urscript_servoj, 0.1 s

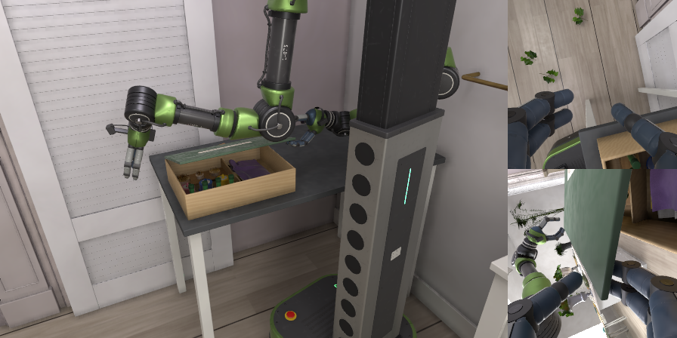R joints -30 -31 95 132 -68 58, 226 79 211, 7 96 -28, -19 -26 -95, 21, tips 0 -19 145, 12 20 147, -12 18 146. L joints 68 0 110 44 -95 86, 320 589 224, 19 26 -95, 87 -49 4, 40, tips 0 29 146, 12 -28 147, -12 -28 147. Torso joints 788. Base. Camera -675 858 715, 73 -51 -46, -59 -81 -4
servoj([-0.5178, -0.5346, 1.6592, 2.2960, -1.1918, 1.0083]) # right
rq_move(213) # right
set_thumb([0.000, -0.019, 0.145]) # right
set_index([0.012, 0.020, 0.147]) # right
set_middle([-0.012, 0.018, 0.146]) # right
servoj([1.1943, -0.0079, 1.9199, 0.7740, -1.6662, 1.4977]) # left
rq_move(175) # left
set_thumb([0.000, 0.029, 0.146]) # left
set_index([0.012, -0.028, 0.147]) # left
set_middle([-0.012, -0.028, 0.147]) # left
set_torso([0.788])
set_base([0.000, 0.000, 0.0000])

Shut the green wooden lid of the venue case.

servoj([-0.6011, -0.5366, 1.6029, 2.3317, -1.1765, 0.8476]) # right
rq_move(215) # right
set_index([0.012, 0.016, 0.146]) # right
set_base([0.000, 0.000, 0.0002])
